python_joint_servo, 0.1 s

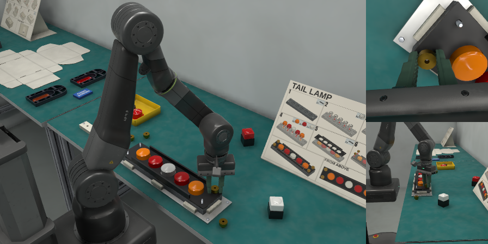R joints 21 29 112 0 39 114, 368 -186 55, 0 0 -100, -71 70 0, 24. Torso joints 410. Base. Camera -335 -735 902, 60 58 -55, 69 -73 -2
arm.servo_j([0.361, 0.510, 1.953, 0.002, 0.677, 1.988])
arm.gripper.move(0.024)
torso.move(0.410)
base.move(0.000, 0.000, 0.000)

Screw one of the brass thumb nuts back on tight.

arm.servo_j([0.360, 0.511, 1.954, 0.002, 0.675, 2.487])
arm.gripper.move(0.000)
